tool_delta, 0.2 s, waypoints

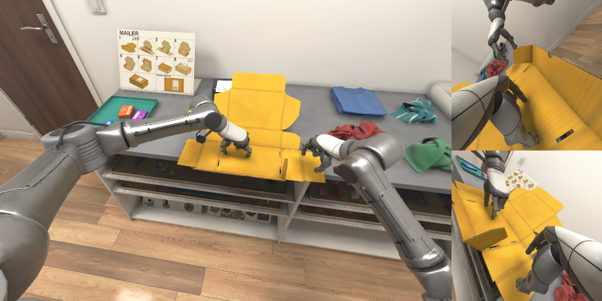R 289 529 465, -7 98 20, -39 -21 90, 35, tips 13 15 134, 17 86 135, 7 47 81, -11 44 71. L 41 573 538, 4 99 15, -99 1 15, 47, tips 11 -7 134, 16 -92 135, 7 -47 79, -11 -44 70. Base. Head 9 46. Camera 591, 0 72 70, 100 0 0

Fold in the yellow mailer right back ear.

R457527510503503486499t500500500i500499500m500500500r500500500 L504502516504502500497t500497501i501500500m500500500r500500500 B500500500
